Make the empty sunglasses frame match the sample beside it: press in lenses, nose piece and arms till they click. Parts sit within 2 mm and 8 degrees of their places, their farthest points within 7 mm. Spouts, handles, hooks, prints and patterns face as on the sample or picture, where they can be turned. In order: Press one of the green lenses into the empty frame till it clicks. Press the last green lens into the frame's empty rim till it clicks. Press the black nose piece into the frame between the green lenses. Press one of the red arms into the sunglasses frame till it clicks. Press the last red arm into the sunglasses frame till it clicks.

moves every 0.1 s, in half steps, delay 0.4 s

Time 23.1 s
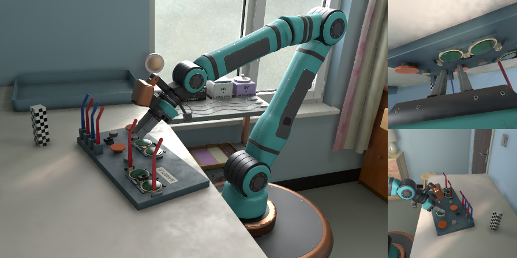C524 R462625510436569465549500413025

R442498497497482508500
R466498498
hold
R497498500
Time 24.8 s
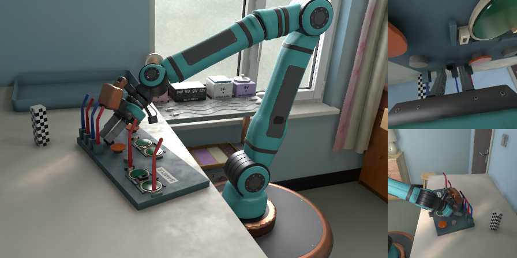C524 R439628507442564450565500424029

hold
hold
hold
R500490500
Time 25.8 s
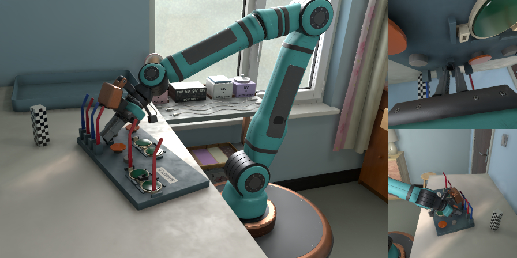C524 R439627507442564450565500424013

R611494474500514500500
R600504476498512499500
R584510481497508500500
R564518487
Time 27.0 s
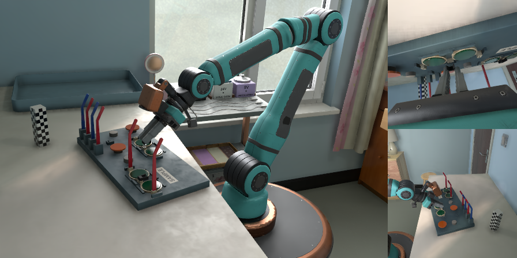C524 R468626502437564456557500418013

R500508500
R500512500
R500512500
R500512500
R500512500501500498500
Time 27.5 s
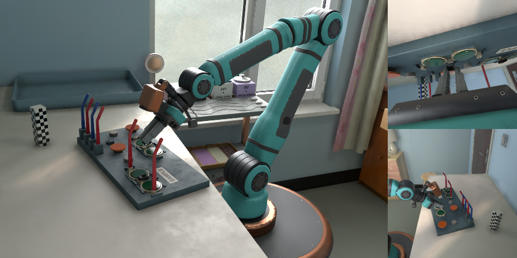C524 R468626502437564457556500417013

R498516499502500497500
R499520497503500495500
R498528496
R497534498505500493500
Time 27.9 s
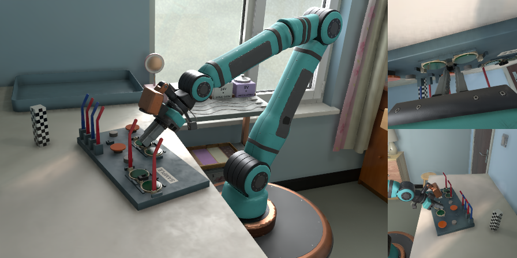C524 R468629502437564457556500417013

R495538497
R495536497505500493500
hold
hold
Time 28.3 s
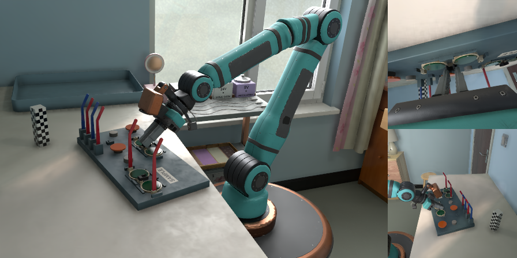C524 R468629502437564457556500417014

hold
R498518499501500498500
R502506501499500502500
R502502501
R502500501500500500510
hold
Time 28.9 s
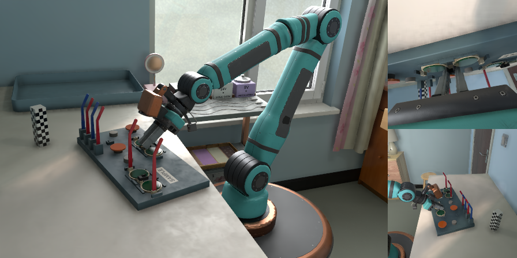C524 R468630502437565457556500417014

hold
hold
R502498501
R502486501
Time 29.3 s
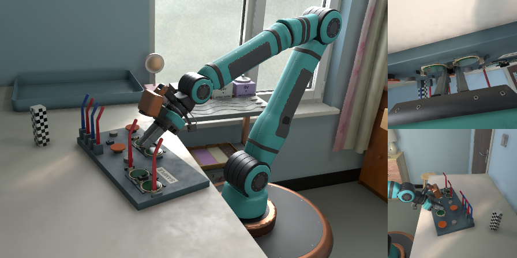C524 R468630502437564457556500417023

R502472501
R502470501
hold
hold
R501496498
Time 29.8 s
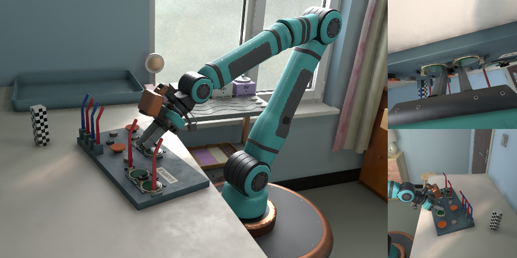C524 R468630502437564457556500417024

hold
R501498498499500502476
hold
hold
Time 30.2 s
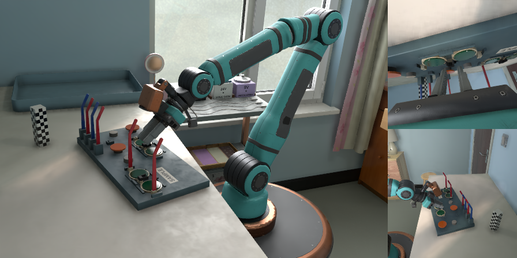C524 R468626502437565457556500417024

hold
R500500500
R500504500
R500510500501500498500
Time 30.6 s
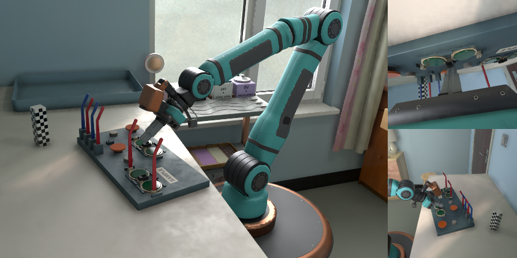C524 R468626502437564457556500417000

R500516500502500497500
R498522499503500495500
R498528499
R497536498505500493500
R496542495
R496544495506500492500
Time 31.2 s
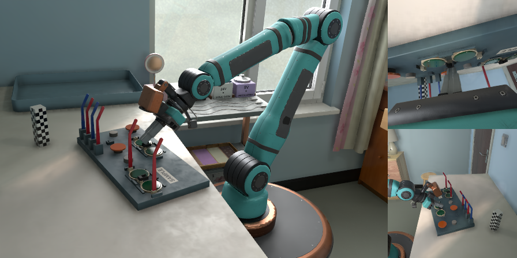C524 R468627502437564457556500417000

hold
hold
hold
R498518499502500497500
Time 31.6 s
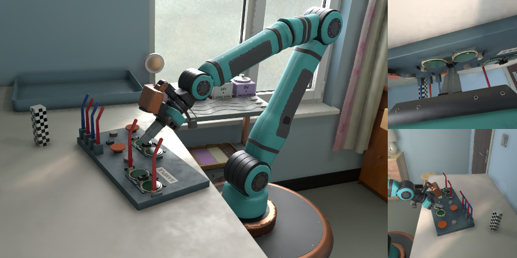C524 R468627502437564457556500417000

R500498500500500500500
R500484500
R496468499
R479446495503498495500
R460430492507498490526
R431424484510500485500
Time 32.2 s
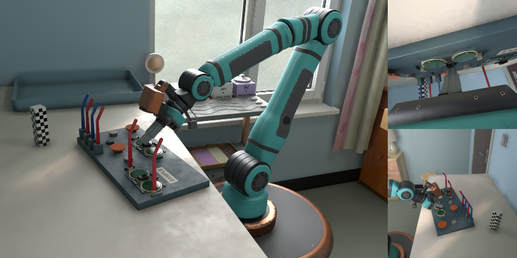C524 R468627502437564457556500417000

R407426480514500480500
R398430478515500479500
R403438479515500479500
R421450484511500484500
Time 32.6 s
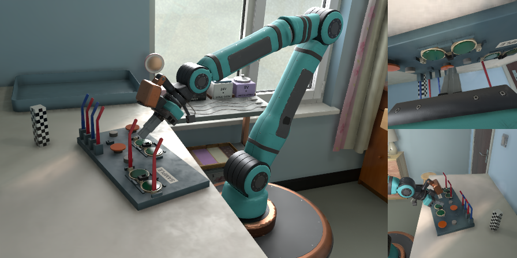C524 R466621502438565457557500418005

R445464489508500488500
R469478496
R487486498
hold
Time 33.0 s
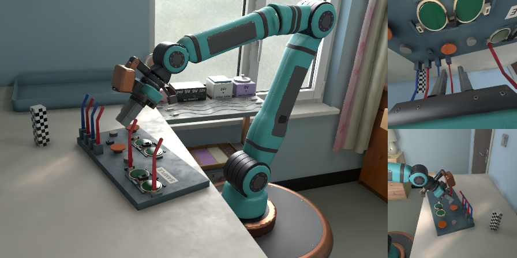C524 R454612499444574461557500418026

hold
hold
hold
R492502494
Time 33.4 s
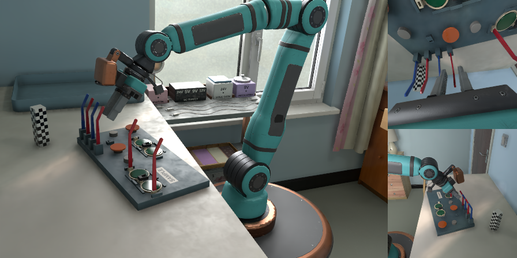C524 R445607497450579465557499418026

R483506486
R467514474
R455518467
R454518468
R461516473
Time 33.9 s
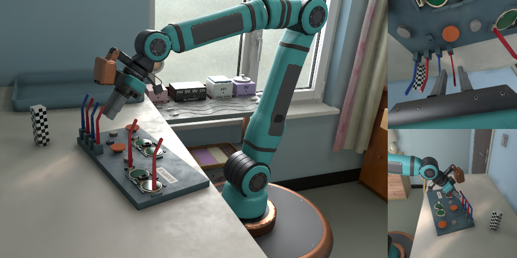C524 R444606497450579465557499418026

R477508484
hold
hold
R500498500
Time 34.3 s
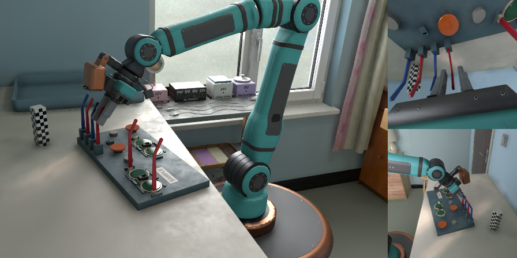C524 R437609492450579465557500418026

R500498500500500500474
hold
hold
hold
hold
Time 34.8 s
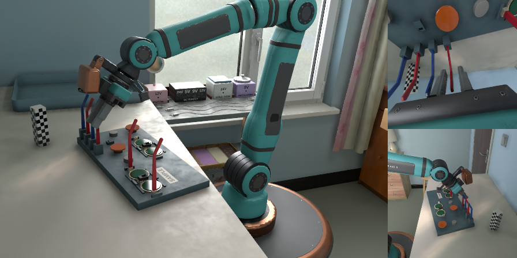C524 R435610491450579465557500418026

hold
R502484501
R503466502
R503444502
R509432504
R539436515
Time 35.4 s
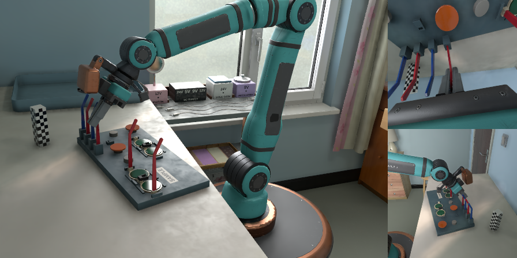C524 R435610490450579465557500418004

R577452526
R614474518
R638490501501500498500
R647506480
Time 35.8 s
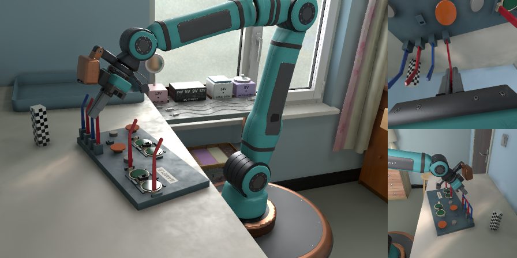C524 R436603491450579465557499418004

R646512472502500497500
R629520472
R605528478
R576534484
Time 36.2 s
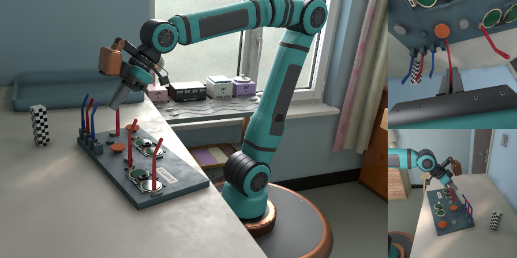C524 R449598493449579465557500418004

R552534492
R529524496
R516514499
hold
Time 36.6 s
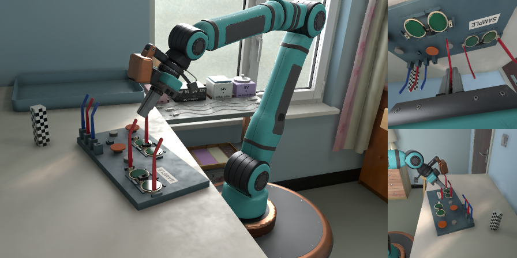C524 R469601489450579466557500417004

hold
hold
hold
R503502499
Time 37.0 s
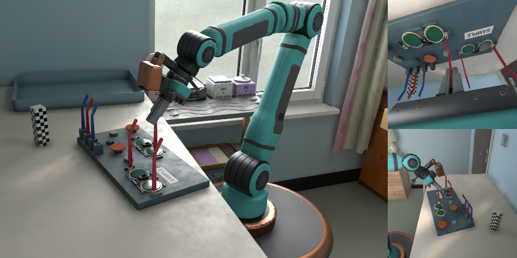C524 R476606488450580466557500418004

R503506499
R503510499
R503512499
R503516499
R501518498
R498520499501500498500
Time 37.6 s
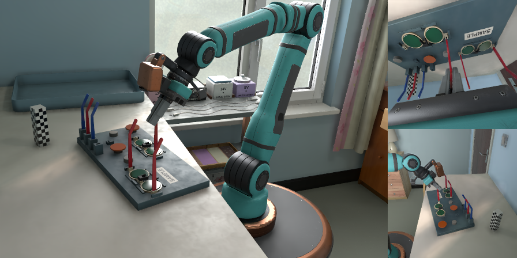C524 R476606488450580466557500418004

R497522498
R497524498
R497530498503500499500
R495530497
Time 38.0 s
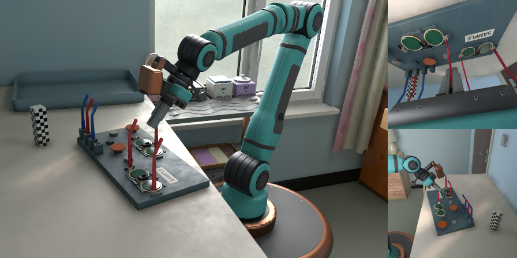C524 R476609488450580466557500418004

R495530497
hold
hold
R498512499500500500500
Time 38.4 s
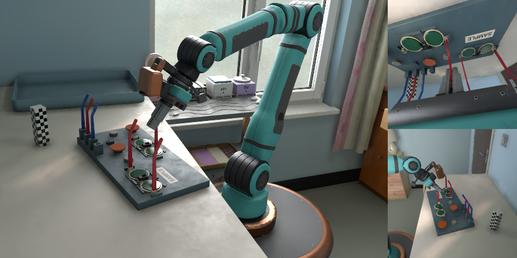C524 R476609488451580466557500418004

R500504500499500502500
R502500501
R502500501499500502514
hold
hold
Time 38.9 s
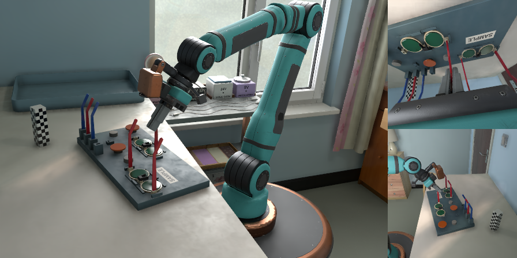C524 R476610488451580466557500418004

hold
R503494499
R503486499
R504474501
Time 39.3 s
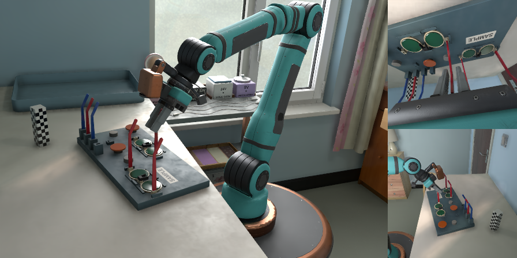C524 R476610488450580466557500418018

R507454505
R504442508
R485450519
R457474531500500500508
R422494546
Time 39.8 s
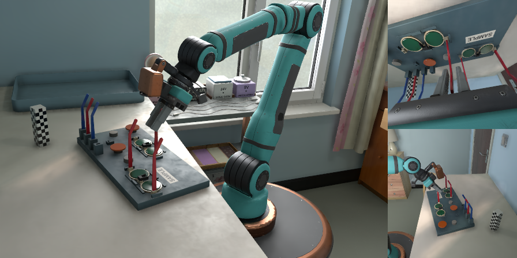C524 R476609488450580466557500418018

R400506557
R385510564
R380512568499500502500
R378512571
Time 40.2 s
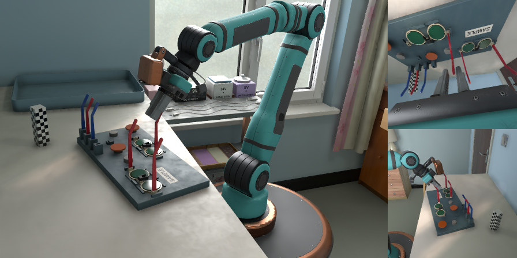C524 R475602490450580466557500418018

R378512571
R385512566
R397512560500502503500
R421508547
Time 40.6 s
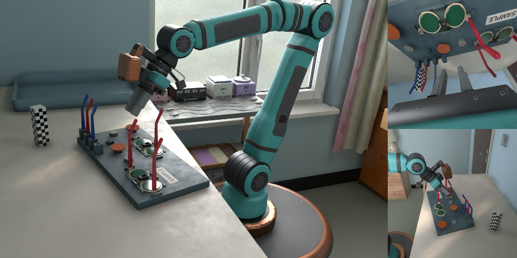C524 R459603499451580465557499418026

R444504534
R469500520
R485498511
hold
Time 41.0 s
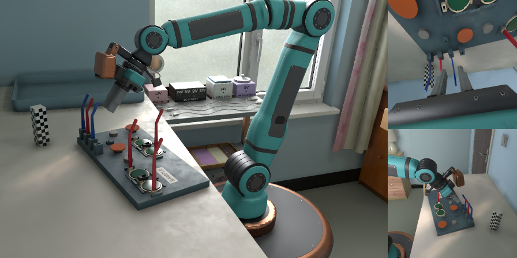C524 R441605509451579465557499418026

hold
hold
R492502494
R483506486
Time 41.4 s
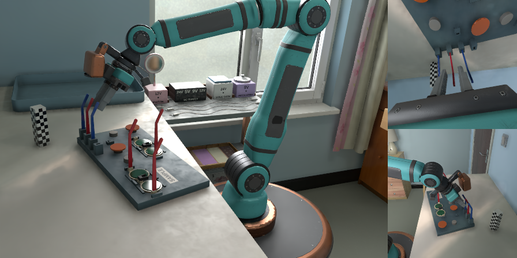C524 R434606513450579465557500418026

R466514475
R455518467
R455518467
R460516473
R477508484
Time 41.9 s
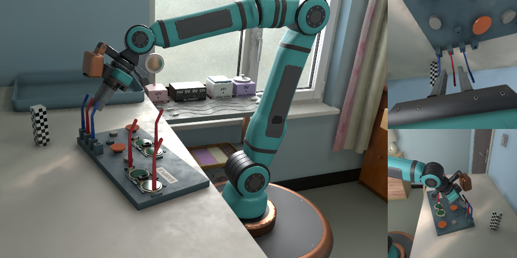C524 R432606513449579465557500418026

R488504492
hold
hold
hold
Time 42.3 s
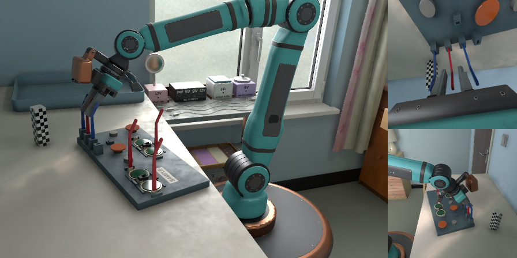C524 R425609508450579465557500418026

R502496501500498500474
hold
hold
R503498499
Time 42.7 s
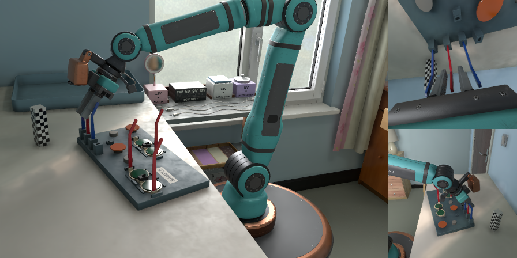C524 R424610507449579465557500418026

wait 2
R502484501
R502466501
R503444502
R509432504
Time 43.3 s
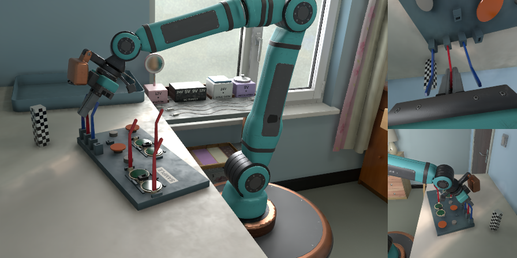C524 R424610507450579465557500418004

R533438518
R563454532
R597476536
R619490532501502498500
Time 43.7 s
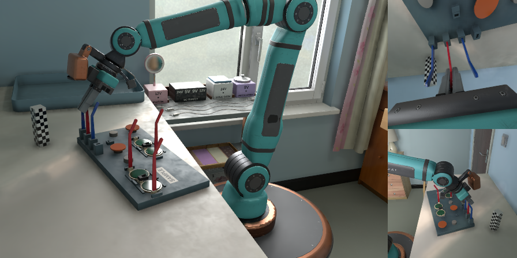C524 R424605507450579465557500418004

R629504522
R626514515
R607522510
R585530507501500498500
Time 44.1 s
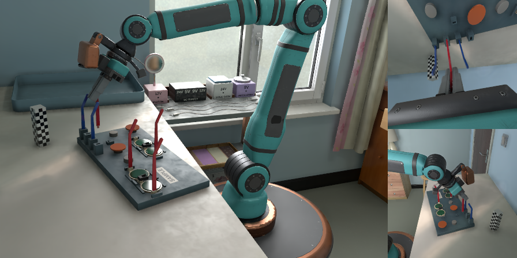C524 R433599511450579465557500418004

R559532506
R540532505
hold
R511512502
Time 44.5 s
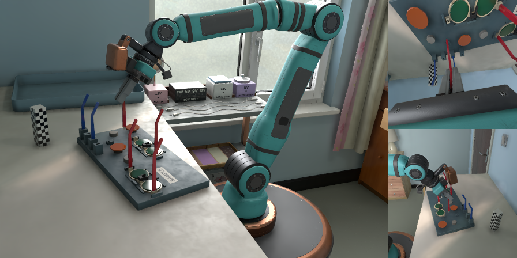C524 R451601513450579466557500417004

hold
hold
hold
R502502501
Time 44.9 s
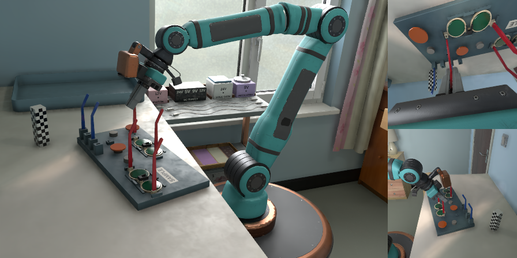C524 R458605514450580466557500418004

R502506501
R502510501
R503512499
R501516498
R501518498
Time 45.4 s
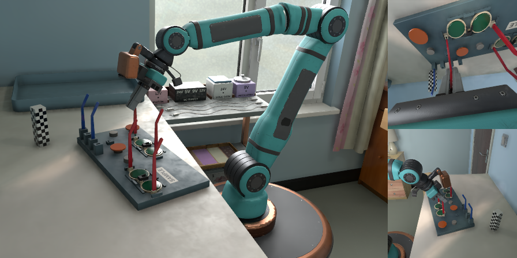C524 R458606514450580466557500418004

R498520499501500498500
R498522499
R497524498
R497528498
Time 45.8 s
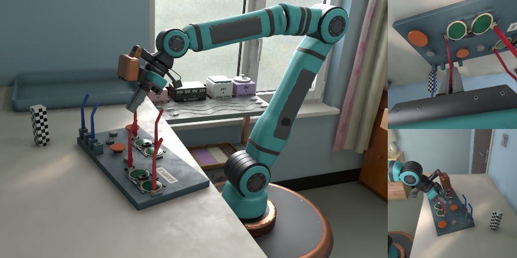C524 R458608514450580466557500418004

R495530497
hold
hold
hold
hold
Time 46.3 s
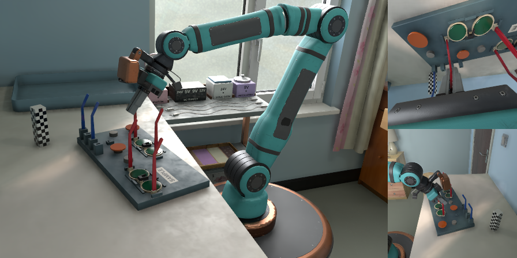C524 R458609514451580466557500418004

R499512497
R503504499
R503500499
R502500501500500500514
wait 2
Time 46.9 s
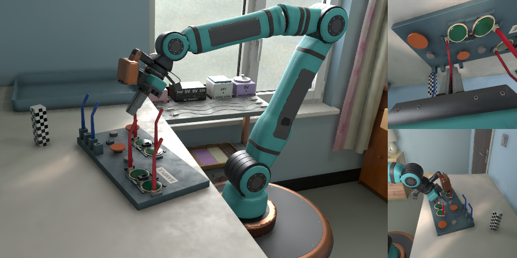C524 R458610514451580466557500418004

hold
R503494499
R504484501
R508468503499500502500
